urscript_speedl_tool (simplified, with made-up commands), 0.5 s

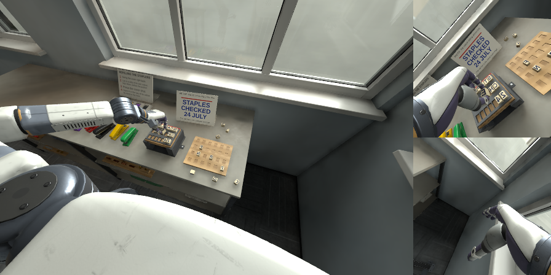R 548 370 23, 0 100 0, 38 0 93, 96, tips 15 -12 123, 21 106 124, 4 106 125, -13 107 122, -28 104 102. L -217 514 435, 0 100 0, -49 0 -87, 8, tips 15 -32 124, 15 -65 126, 7 -44 66, -10 -41 59, -21 -41 53. Base. Head 22 53. Camera 675, 0 80 60, 100 0 0

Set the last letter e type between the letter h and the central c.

right: speedl(in_tool([0.000, 0.000, 0.000, 0.00, 0.00, 0.00]), a=5)
right: rq_move(0)
right: set_thumb([0.000, 0.000, 0.000])
right: set_index([0.000, 0.000, 0.000])
right: set_middle([0.000, 0.000, 0.000])
right: set_ring([0.000, 0.000, 0.000])
right: set_little([0.000, 0.000, 0.000])
left: speedl(in_tool([-0.021, -0.033, 0.062, -0.01, 0.00, -0.28]), a=5)
left: rq_move(255)
left: set_thumb([0.000, 0.000, 0.000])
left: set_index([0.000, 0.000, 0.000])
left: set_middle([0.000, 0.000, 0.000])
left: set_ring([0.000, 0.000, 0.000])
left: set_little([0.000, 0.000, 0.000])
set_base([0.000, 0.000, 0.000])
set_head([0.00, 0.00])
